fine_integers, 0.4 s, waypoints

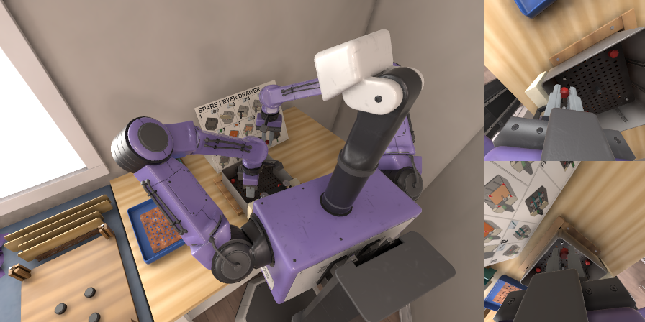R 494 -76 155, 0 0 -100, -50 -87 0, 17. L 320 76 105, 0 1 -100, 86 -50 -1, 17. Base. Camera -137 299 796, 64 -26 -72, -39 -92 -1
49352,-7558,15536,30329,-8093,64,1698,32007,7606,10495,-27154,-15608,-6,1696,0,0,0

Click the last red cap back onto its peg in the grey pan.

47160,-4690,9256,29517,-10749,54,0,32032,7585,7660,-27228,-15635,31,0,-2,-1,-2
